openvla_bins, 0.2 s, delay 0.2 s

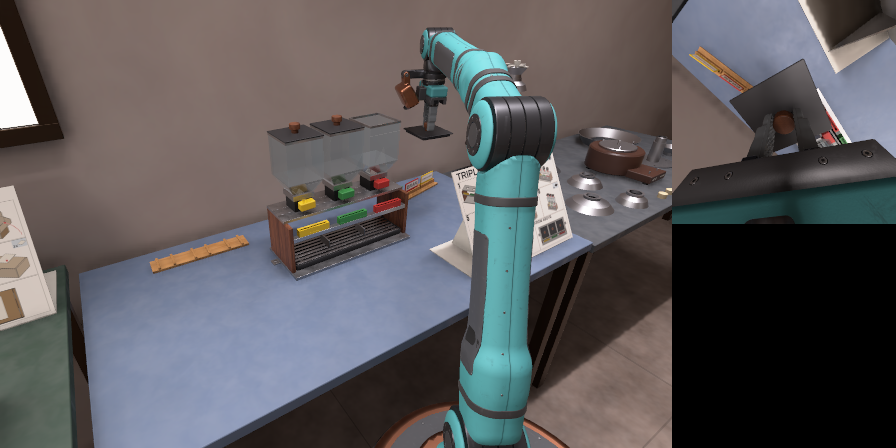R 280 -299 1196, 1 86 51, 14 50 -85, 26. Base. Camera 668, -1 -86 -50

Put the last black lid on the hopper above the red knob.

105 115 109 128 122 124 0 128 128 128
